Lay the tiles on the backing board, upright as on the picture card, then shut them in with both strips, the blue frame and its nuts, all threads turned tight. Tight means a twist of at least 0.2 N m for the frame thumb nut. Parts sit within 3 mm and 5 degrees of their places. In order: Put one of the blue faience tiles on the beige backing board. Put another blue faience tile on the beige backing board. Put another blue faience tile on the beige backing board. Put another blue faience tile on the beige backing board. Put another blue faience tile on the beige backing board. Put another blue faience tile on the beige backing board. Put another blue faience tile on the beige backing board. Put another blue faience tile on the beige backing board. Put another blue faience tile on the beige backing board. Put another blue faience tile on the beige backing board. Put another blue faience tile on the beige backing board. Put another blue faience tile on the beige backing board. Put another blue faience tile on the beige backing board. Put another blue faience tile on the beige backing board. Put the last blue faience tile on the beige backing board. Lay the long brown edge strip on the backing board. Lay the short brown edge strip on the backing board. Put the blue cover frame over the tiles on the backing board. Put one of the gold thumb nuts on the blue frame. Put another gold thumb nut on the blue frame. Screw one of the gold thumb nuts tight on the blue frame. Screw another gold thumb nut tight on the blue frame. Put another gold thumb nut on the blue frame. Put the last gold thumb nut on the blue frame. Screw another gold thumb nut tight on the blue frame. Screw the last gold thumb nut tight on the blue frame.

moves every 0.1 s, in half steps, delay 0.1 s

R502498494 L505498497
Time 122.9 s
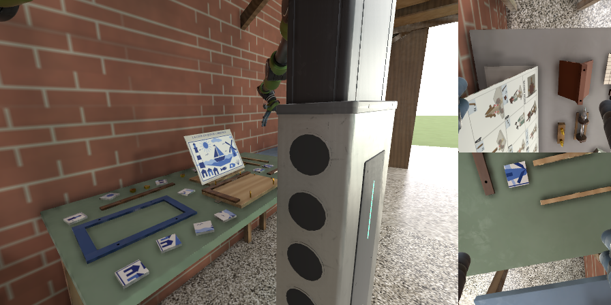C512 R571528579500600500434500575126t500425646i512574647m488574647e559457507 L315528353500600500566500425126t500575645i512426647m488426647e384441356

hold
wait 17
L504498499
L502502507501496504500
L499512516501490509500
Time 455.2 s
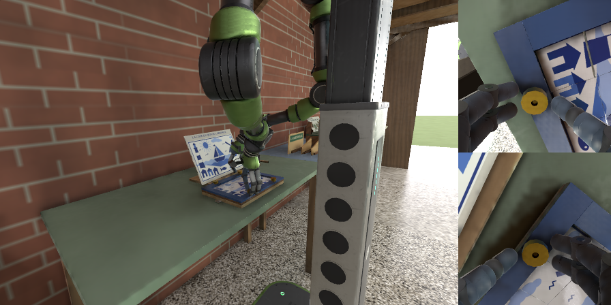C512 R512578504501600500600499504033t500474646i512524647m488524646e595491459 L518578439500600499458501591033t500525645i512476647m488476646e500485350

R498494499497370501500 L500494500500370500500
R500496500497366501500 L502496501500368500500
R502498501497366501500 L502500501497366501500
R503500499498366499500 L503500499497366501500
R503500499498366499500 L503500497497366501500
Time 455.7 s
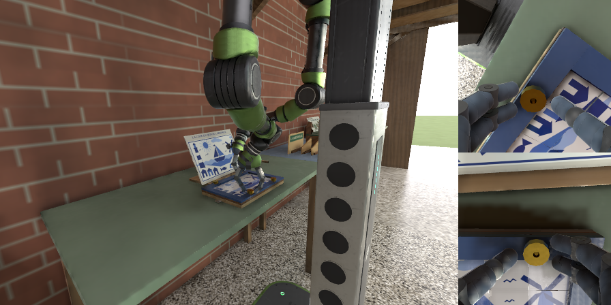C512 R512578504500600500551500586033t500474646i512524647m488524646e583491467 L517578439500600501401500514033t500525645i512476647m488476646e502489363

R503498499499366497500 L503498497498368499500
R504498499499368497500 L503498497498368499500
R504498499501368498500 L503498497499366497500
R504498499501368498500 L503500497501366496500
R503498499501366498500 L501500496503368497500
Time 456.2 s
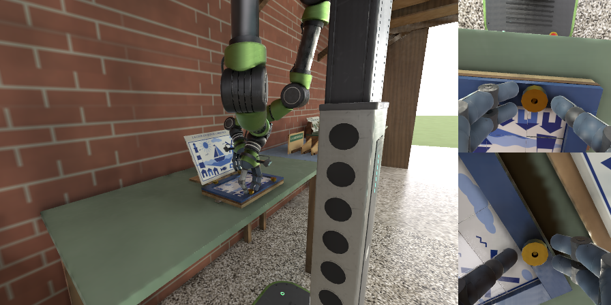C512 R512578504499600499450500586033t500474646i512524647m488524646e570490475 L518578439500600501440501420033t500525645i512476647m488476646e509491374

R501498498501366498500 L503500499501368498500
R501498498501366498500 L503498499496368499500
R503498499500368500500 L502498501496368499500
R503498499500368500500 L502498501498368499500
R502498501500368500500 L503500499498368499500
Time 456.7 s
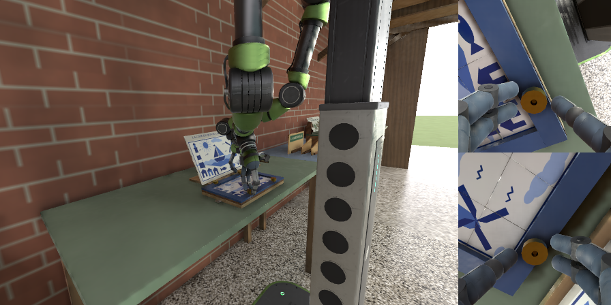C512 R512578504500600499400500498033t500474646i512524647m488524646e568490473 L518578439499600501540501408033t500525645i512476647m488476646e511491374

R503500499500366500500 L503500497501368498500
R503500499502366501500 L503498499501368498500
R501502498501366503500t500506500i500495500m500494500 L501500498502368501500
R500502500501368503500t500510500m500490500 L501500498502368501500
R500504500499368502500t500505500i500495500m500495500 L501502498502368501500t500495500i500505500m500505500
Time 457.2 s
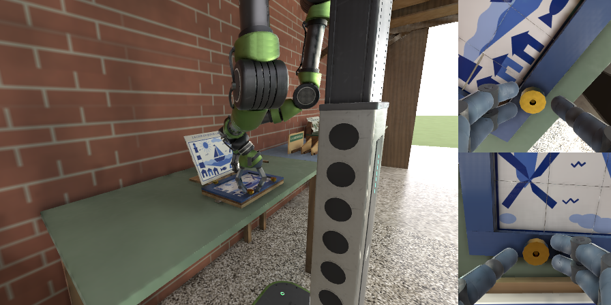C512 R512578505501600499454499411032t500475646i512524647m488524646e581491467 L518578439500600499600500490033t500525645i512476647m488476646e515489362

R501504498499368502500t500506500i500495500m500495500 L500502500502368501500t500490500m500510500
R501502498501388504500t500501500i500495500m500499500 L500504500502374501500t500496500i500505500
R503500499501452504500t500503499i500499500 L500502500504394501500t500496500i500505500m500504500
R500500500501518504500t500513495i500493497m500491497 L500502500503416503500t500501500i500505500m500499500
R500500500501556503500t500521490i500487494m500485494 L498502499501430503500t500492497i500505498m500506498
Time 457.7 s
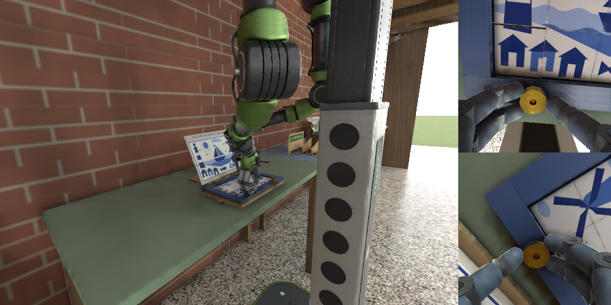C512 R512578505501600499538499408020t500480646i512518647m488518647e594491462 L518578439500600499562501579021t500520645i512481647m488483647e515485349

R501500498500566500500i500487495m500484494 L500500500502450501500t500480491i500513494m500515494
R501498498500570500500m500484494 L503500499502494501500t500471485i500520491m500523490
R501498498500570500500t500521491i500486495m500482493 L503500499502538501500t500477489i500516494m500518493
R499498497500570500500t500521490i500486494m500481492 L503498499500562500500t500483493i500512496m500514495
R499498497500580500500 L503498499500578500500t500481492i500514495m500515494
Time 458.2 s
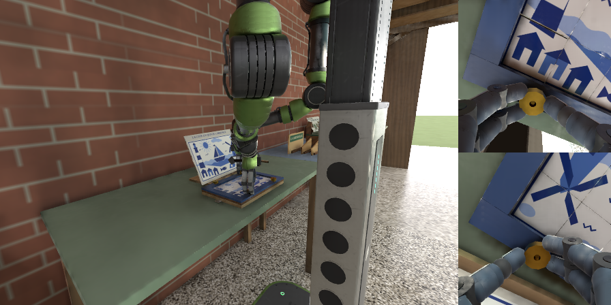C512 R512579505501600499491499400017t500483645i512516646m488517647e588491465 L518579439500600499542501591015t500516644i512485645m488485646e512484346

R498498499500602500500 L503498499500602500500t500478490i500516494m500517493
R498498499501622498500 L503498499501620498500t500476488i500518492m500519492
R498498499501632498500t500522490m500480492 L501498498501630498500t500479490i500515493m500517493
R498498499501634498500i500486495 L501498498499632497500t500477489i500517493m500518492
R497496501501634498500 L501498498499634497500
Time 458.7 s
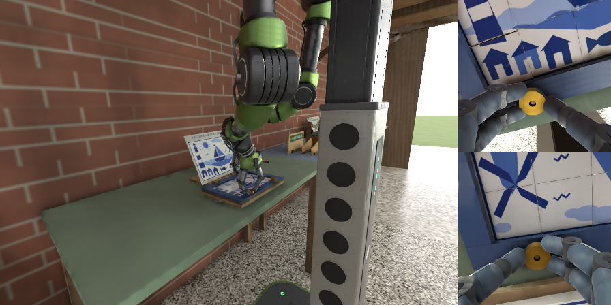C512 R513579504500600499421500438016t500484644i512515645m488518646e575491469 L518579439499600500595501532015t500516644i512484646m488485646e517487356

R497496501501634498500 L501498498498634499500
R497498501501636498500 L501498498498634499500
R499498502501636498500 L500498500498632499500
R499496502498636499500 L500498500498632499500
R499496502498634499500 L500498500499632502500
